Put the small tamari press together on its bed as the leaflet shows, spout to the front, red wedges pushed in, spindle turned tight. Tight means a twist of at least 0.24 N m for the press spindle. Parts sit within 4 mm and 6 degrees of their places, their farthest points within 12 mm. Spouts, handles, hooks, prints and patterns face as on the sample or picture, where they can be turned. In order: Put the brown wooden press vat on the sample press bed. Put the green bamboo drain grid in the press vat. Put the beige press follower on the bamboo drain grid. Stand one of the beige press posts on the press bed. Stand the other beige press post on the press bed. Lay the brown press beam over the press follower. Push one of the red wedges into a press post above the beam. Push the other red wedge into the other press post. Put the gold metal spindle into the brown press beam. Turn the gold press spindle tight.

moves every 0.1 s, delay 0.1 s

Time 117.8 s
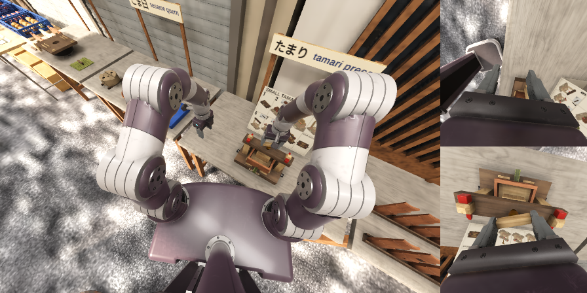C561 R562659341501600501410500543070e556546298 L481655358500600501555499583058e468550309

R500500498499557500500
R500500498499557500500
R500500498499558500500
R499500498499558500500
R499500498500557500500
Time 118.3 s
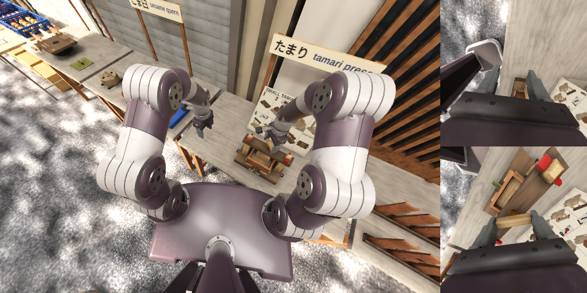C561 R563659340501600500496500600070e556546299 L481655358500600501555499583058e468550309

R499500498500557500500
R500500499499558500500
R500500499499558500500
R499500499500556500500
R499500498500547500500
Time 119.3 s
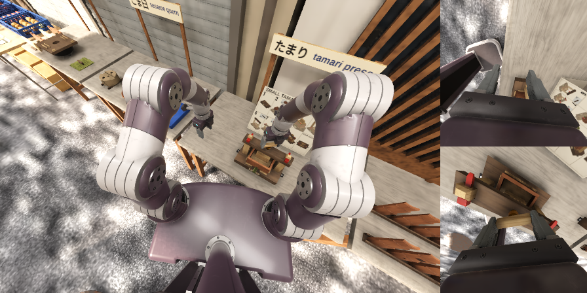C561 R562660341500600499600500510070e556547299 L481655358500600501555499583058e468550309

R500500499500497500517
R500499499500492500500
R500499499501480500500
R500499499501468500500
R499499499500457500500
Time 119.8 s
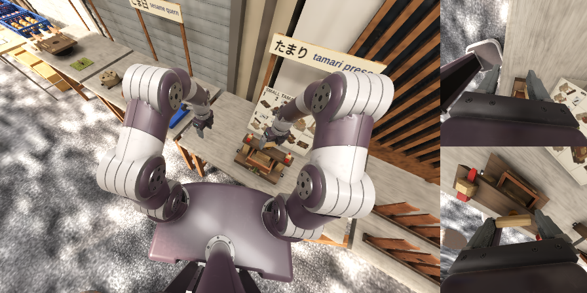C561 R562660340500600500595500531087e556547299 L481655358500600501555499583058e467550309

R499499499500449500500
R500499500500445500500
R500499499500445500500
R500499499500445500500
R500499499499445500500
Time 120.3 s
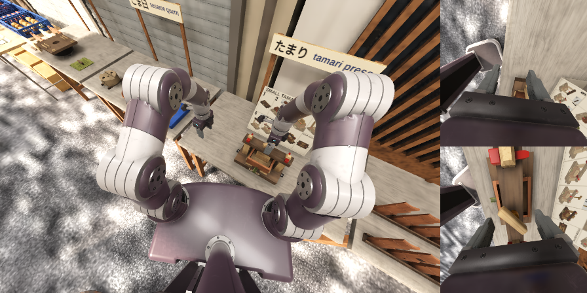C561 R562660340500600500529500596087e556547299 L481655358500600501555499583058e468550309

R500499499499445500500
R500499499500445500500
R500499499500445500500
R499499499500445500500
R499500499500445500500
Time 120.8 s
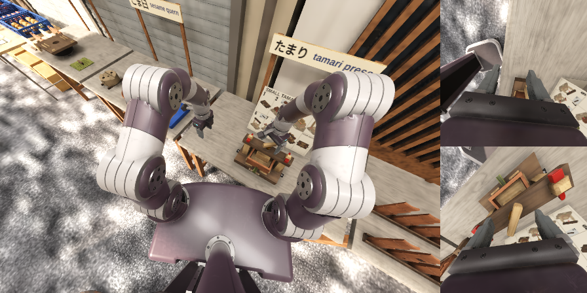C561 R562659340501600500432500574087e556547299 L481655358500600501555499583058e468550309

R500500499500445500500
R500499499499445500500
R500499499499445500500
R500499499500445500500
R500499499500445500500
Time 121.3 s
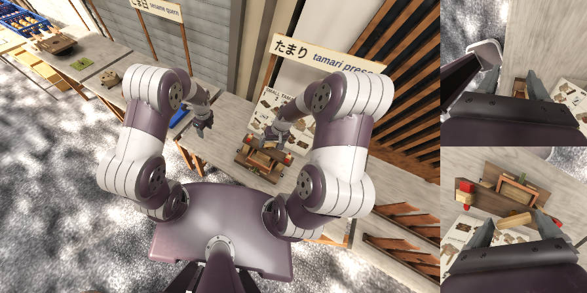C561 R562660341500600500402500479087e556547299 L481655358500600501555499583058e468550309

R500499499500445500500
R499499499500445500500
R499499499500445500500
R500499499500447500500
R500500499500455500500
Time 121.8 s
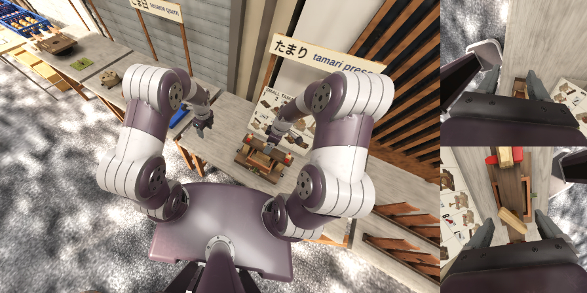C561 R562659341500600500467500405087e556547299 L481655358500600501555499583058e468550309

R500500499500465500500
R500499499500480500500
hold
hold
hold
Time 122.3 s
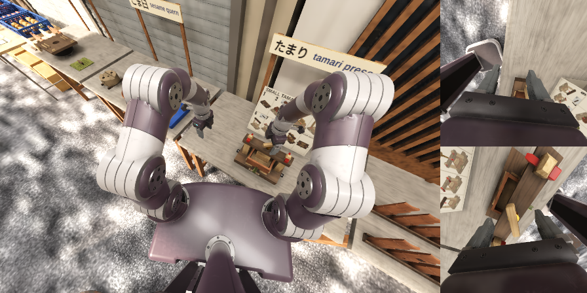C561 R562660341500600500510500400087e556547299 L481655358500600501555499583058e468550309

hold
hold
R500500498
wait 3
R500499499500502500460
R500499499500505500460
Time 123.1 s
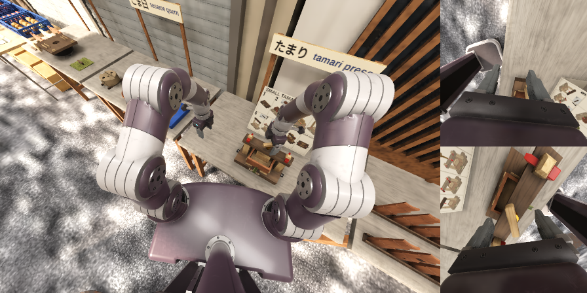C561 R563660340500600500509500400087e556547299 L481655358500600501555499583058e468550309

R500500500500514500460
R500500499501525500460
R499500499501539500460
R499500499500551500483
R500500499500556500500
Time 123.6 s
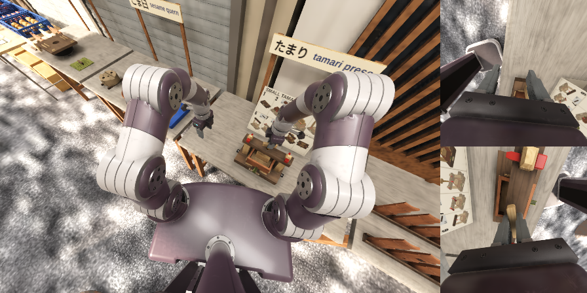C561 R563660340500600500462500407016e556547299 L481655358500600501555499583058e467550309

R500500499500557500500
R500500500500557500500
R500500500500557500500
R500500500500556500500
R500500499500556499500
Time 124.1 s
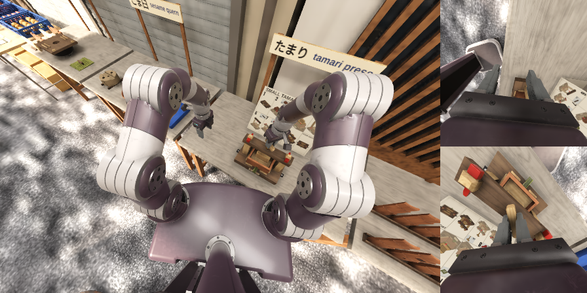C561 R563660341500600500401500488016e556547300 L481655358500600501555499583058e468550309

R500500499500557499500
R500500499500557499500
R500500499501557499500
R501500499501557499500
R501500499500557500500
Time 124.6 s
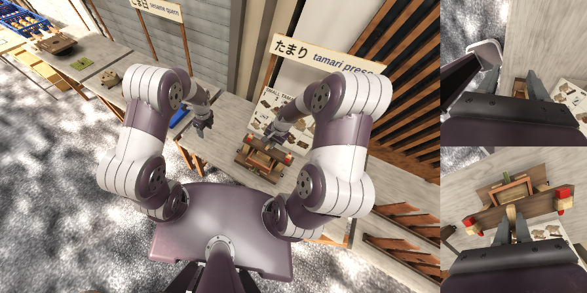C561 R562660341500600500441500581016e556547299 L481655358500600501555499583058e468550309

R501500499500557500500
R501500498500557500500
R501500498500557499500
R501500498500557499500
R500500498500556500500
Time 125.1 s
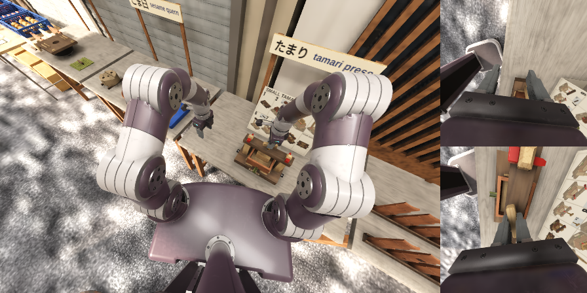C561 R563660341500600500542500591016e556547299 L481655358500600501555499583058e468550309

R500500498500556500500
R500500498500555500500
R500500498500547500500
R500500498500536500500
R500500498499520500500
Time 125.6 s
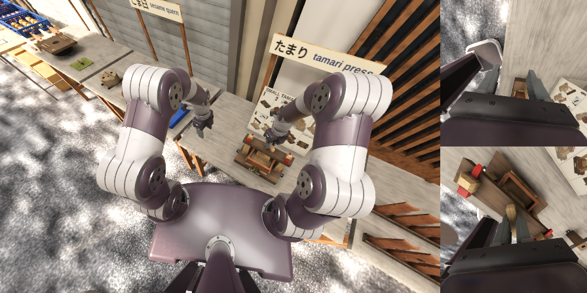C561 R563661341500600501598500518016e556547299 L481655358500600501555499583058e468550309

R500500498499507500500
hold
hold
R500499497500499500540
R501499497500498500540
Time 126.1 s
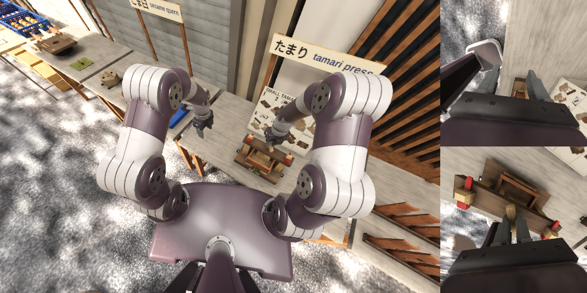C561 R563661341500600500600500506018e556547299 L481655358500600501555499583058e468550309

R501498498500493500540
R500499499500486500530
R500499499500468500500
R500499499500451499500
R500499499500444499500
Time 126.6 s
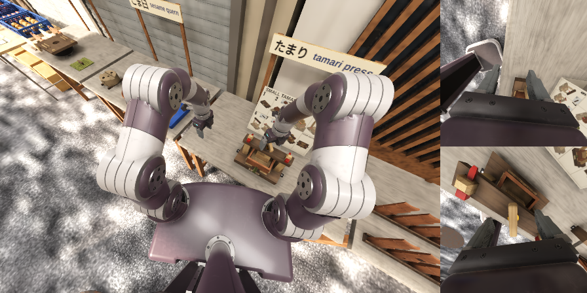C561 R563661340500600500591500541086e556547299 L481655358500600501555499583058e468550309

R499499499499442500500
R500499499499442500500
R500499500500442500500
R500499499500442500500
R500499499500442500500
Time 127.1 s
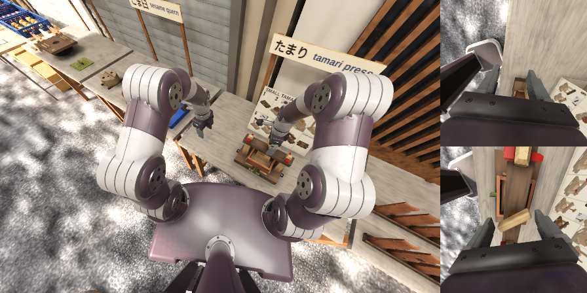C561 R563660340501600500506500600086e556547299 L481655358500600501555499583058e468550309

R500499499500443500500
R500500499500443500500
R499500499500442500500
R499499499499442500500
R500499499499442500500
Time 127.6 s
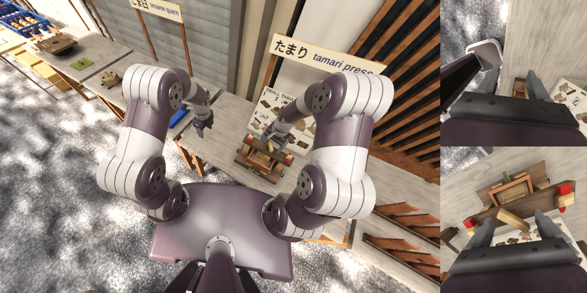C561 R563661340500600500415500552086e556547299 L481655358500600501555499583058e467550309

R500499499500442500500
R500499499500442500500
R500499499500442500500
R500499499500442500500
R500500499500443500500
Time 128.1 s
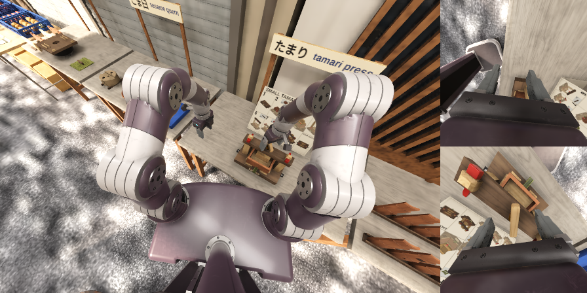C561 R563660340500600500414500448086e556547299 L481655358500600501555499583058e468550309

R499500499500443500500
R499499499500444500500
R500499499500452500500
R500499499500464500500
R500499499501481500500
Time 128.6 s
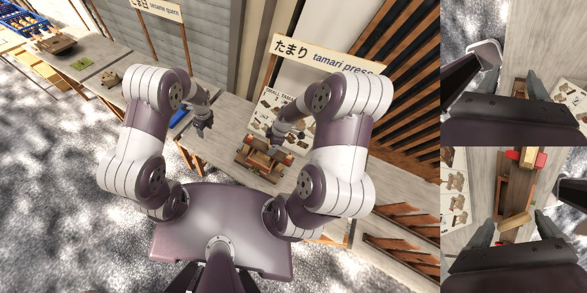C561 R563661340500600500495500400086e556547299 L481655358500600501555499583058e468550309

R500499499501494500500
hold
hold
R499499499500502500460
R499499499500505500460
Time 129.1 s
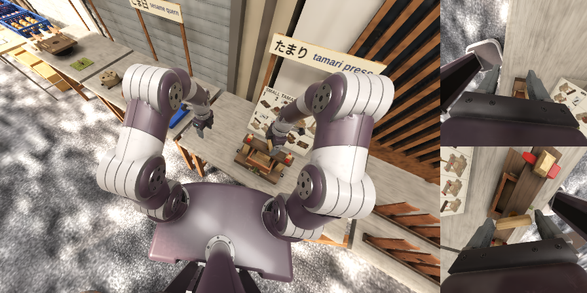C561 R563660340500600500505500400086e556547299 L481655358500600501555499583058e468550309

R500500499500514500460
R500500499500525500490
R500500499500540500490
R500500500500551500490
R499501500500555500500
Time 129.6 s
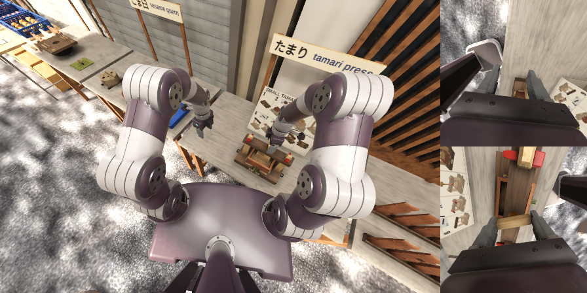C561 R563661340500600500458500409070e556547299 L481655358500600501555499583058e468550309

R499501500500556499500
R500501500499556499500
R500501499499556500500
R500501499500557499500
R500501499500557499500
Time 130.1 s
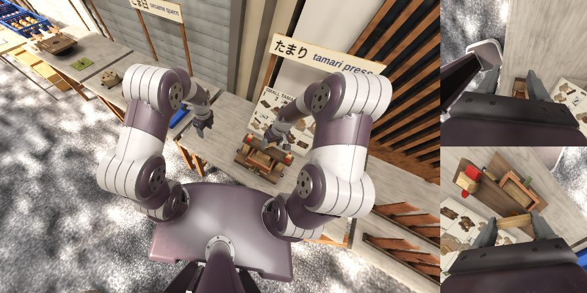C561 R563661341499600500400500491070e556547300 L481655358500600501555499583058e468550309

R500500499500556499500
R501500499500556499500
R501500499500556500500
R501501499500556500500
R500501499500556500500
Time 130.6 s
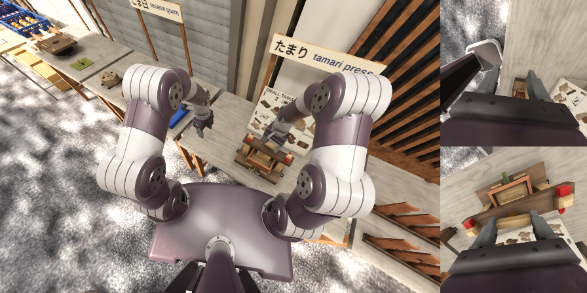C561 R563661341500600500443500582070e557548300 L481655358500600501555499583058e468550309

R500501498500557500500
R500501498500557500500
R500500498500556500500
R500501498500556500500
R500501498500556500500
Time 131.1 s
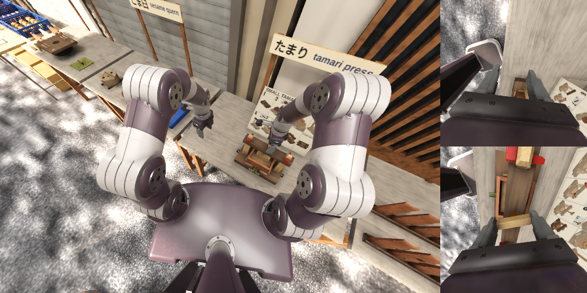C561 R563661341500600500544500590070e556548300 L481655358500600501555499583058e468550309

R500501498500556500500
R500501498500555500500
R500500498500547500500
R500500498500535500500
R500500498500520500500
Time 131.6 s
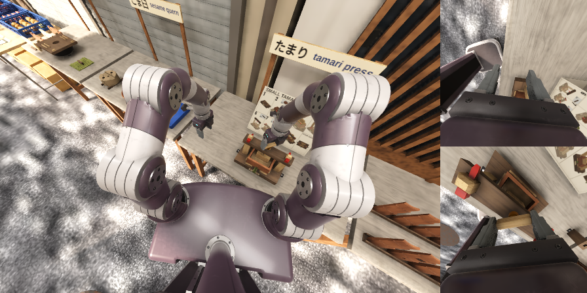C561 R563661341501600500599499516070e556548300 L481655358500600501555499583058e468550309

hold
hold
hold
R501500498500496501516
R501499498500490501500
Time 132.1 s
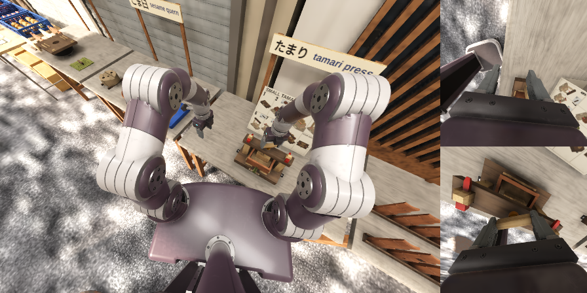C561 R563661341501600500600499505070e556548300 L481655358500600501555499583058e468550309

R501499499500479500500
R500499499500467500500
R500499499500456500500
R500499500500449500500
R500499500500446500500
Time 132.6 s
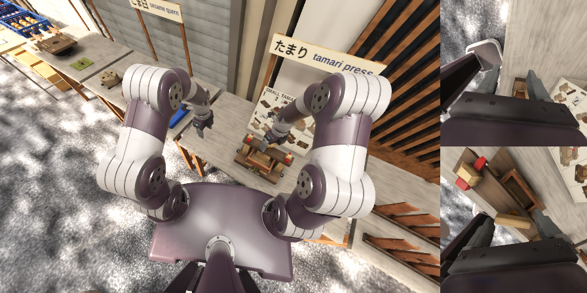C561 R563661340500600500581500559086e556548300 L481655358500600501555499583058e468550309

R500499499500445500500
R500499499500445500500
R499499499500445500500
R499499499500445500500
R500499499500445500500
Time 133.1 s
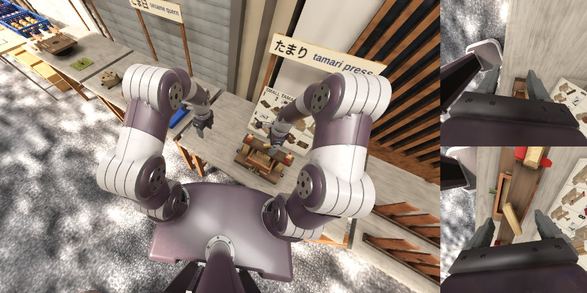C561 R563661341500600500491500600086e556548300 L481655358500600501555499583058e467550309

R500499499500445500500
R500499499500445500500
R500499499500445500500
R500500499500445500500
R500500499500445500500
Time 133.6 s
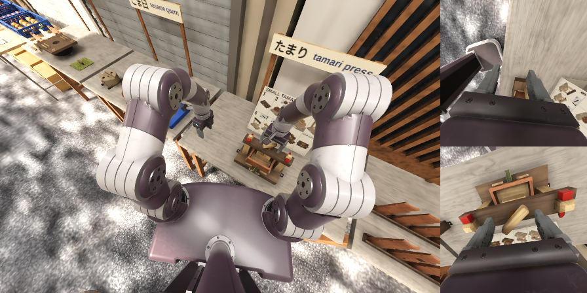C561 R563661341500600501410500543086e556548300 L481655358500600501555499583058e468550309

R499499499500445500500
R499499499500445499500
R500499499500445499500
R500499499500445500500
R500499499500445500500
